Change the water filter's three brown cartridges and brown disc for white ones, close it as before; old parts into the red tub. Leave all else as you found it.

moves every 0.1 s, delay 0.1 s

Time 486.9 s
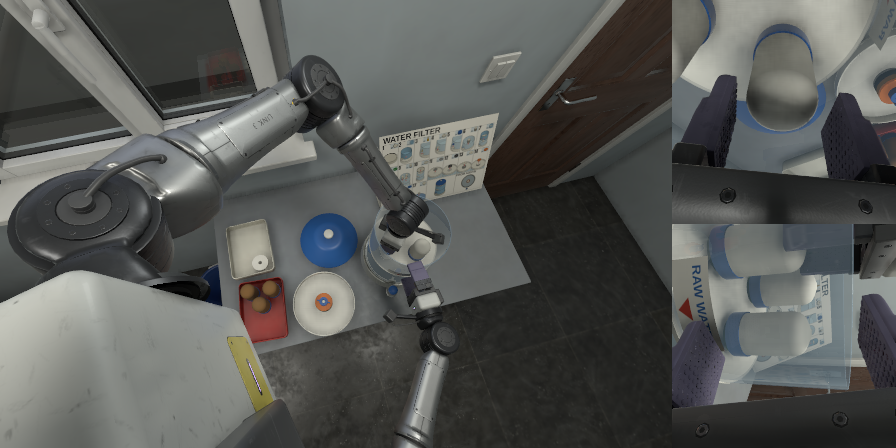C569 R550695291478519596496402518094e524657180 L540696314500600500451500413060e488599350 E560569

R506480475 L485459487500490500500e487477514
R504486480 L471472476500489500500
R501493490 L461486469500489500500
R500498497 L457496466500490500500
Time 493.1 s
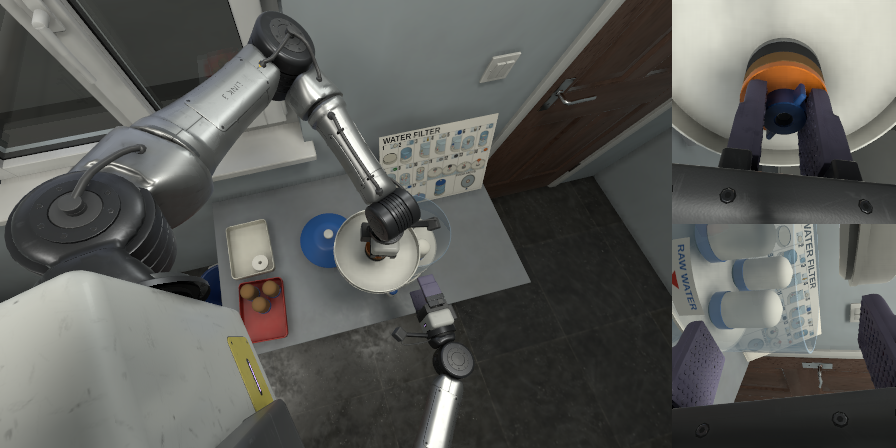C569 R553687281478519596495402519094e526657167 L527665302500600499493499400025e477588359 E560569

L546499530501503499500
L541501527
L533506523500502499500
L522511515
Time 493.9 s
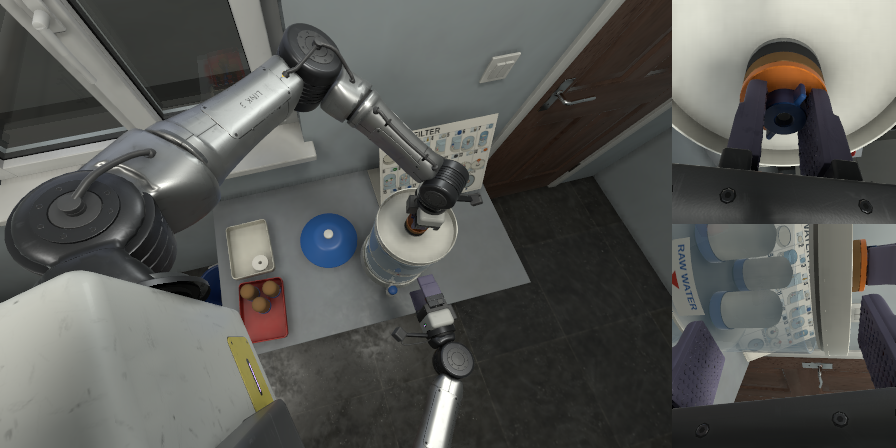C569 R553687281478519596495402519094e526657167 L552672318501600499488499401025e487590353 E560569

L500499500
hold
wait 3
L501498501
hold
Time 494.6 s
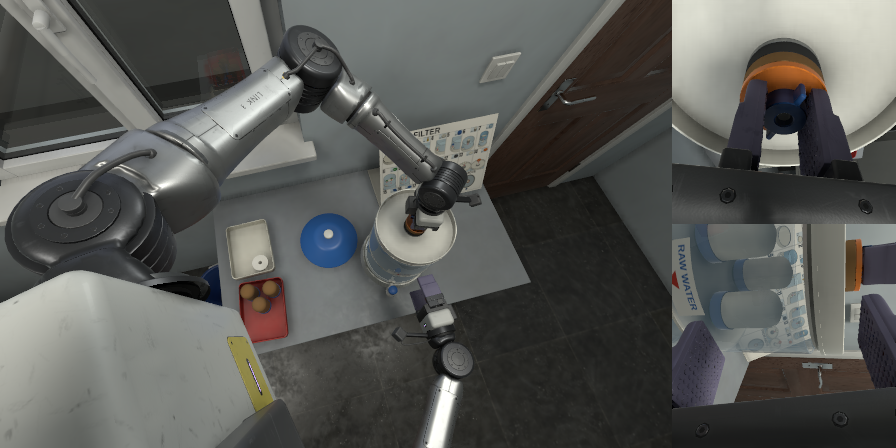C569 R553687281478519596495402519094e526657167 L552672318501600500488500401025e487590353 E560569

hold
L500499500
L500500500
L500503500500500501500
L499507499
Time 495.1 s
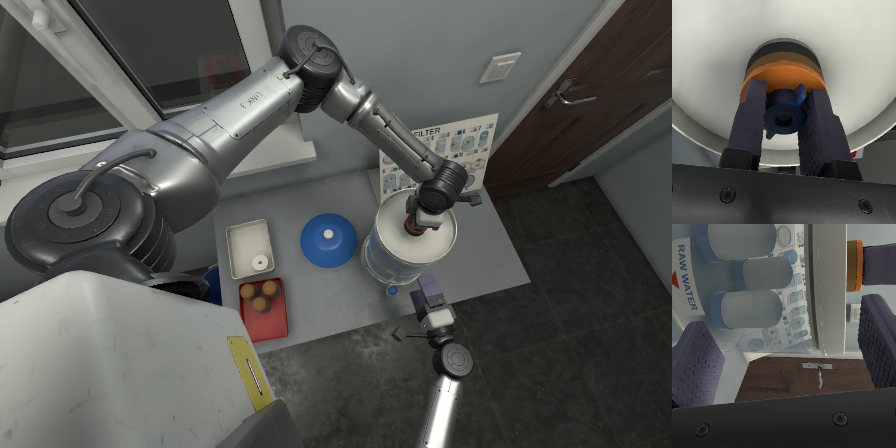C569 R553687281478519596495402519094e526657167 L552672318501600500488500401025e487590353 E560569

L499508499
L500507500501500500500
L501504501
hold
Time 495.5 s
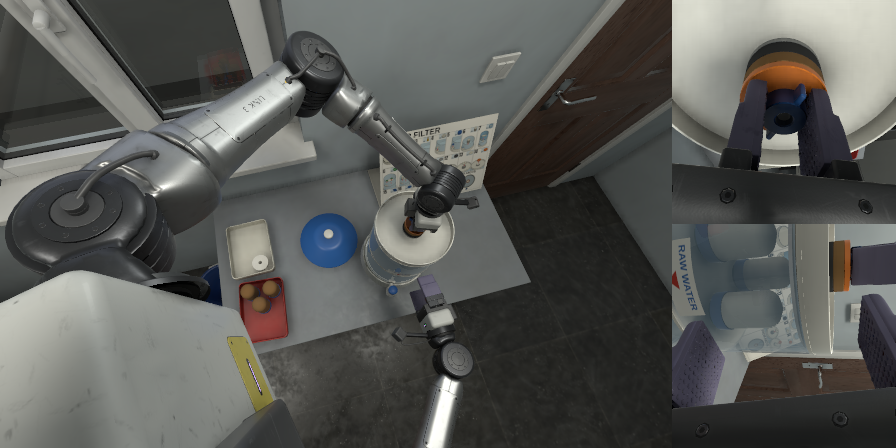C569 R553687281478519596496402519094e526657167 L552675318500600500488500401025e488592352 E560569

hold
R498501510
R496503520
R494506526
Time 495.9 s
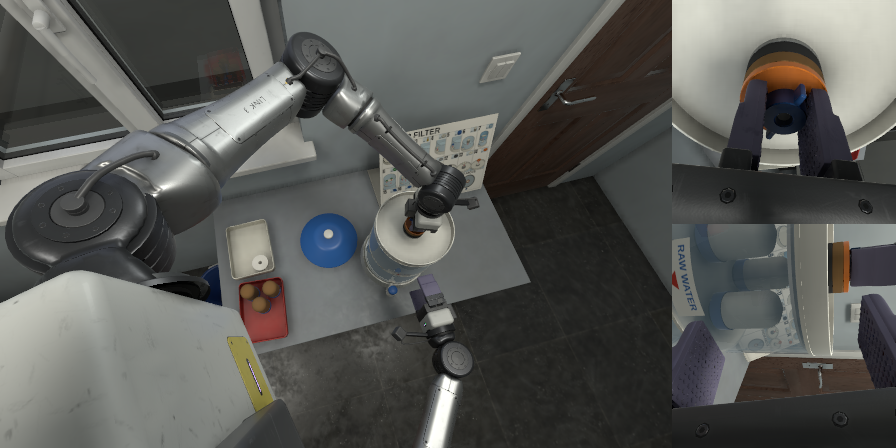C569 R553687282478519596495402519094e526657168 L552675318500600500488500401025e488592352 E560569

R494509523
R496512515
R499514505
R500510500
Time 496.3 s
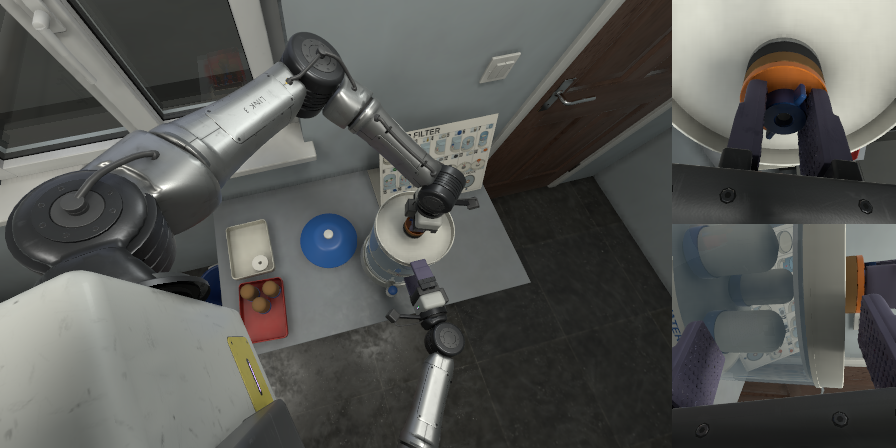C569 R551691292477519596495402518094e525657178 L552675318500600500488500401025e488592352 E560569

hold
hold
L499500500500496500500
R500505498 L499499500500490500500
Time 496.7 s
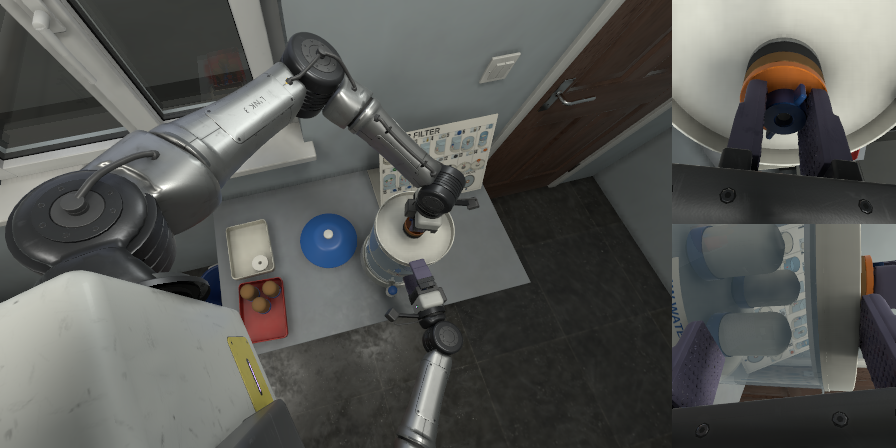C569 R551692292477517596496402517094e524657180 L552675318500600500488500401025e488592352 E560569

L499499500500480500500e501500500
L500499500500469500500
L500499500500457500500
L500499500500448500500
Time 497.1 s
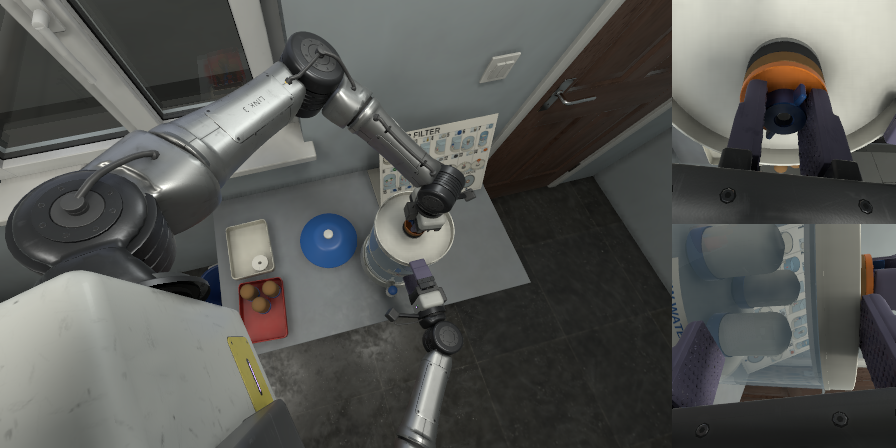C569 R551692292477517596496402517094e524657180 L552675318500600500516500401025e488593352 E560569

L500499500500443500500e498507499
L500499500500442500500
L500499500500443500500
L500499500500443500500
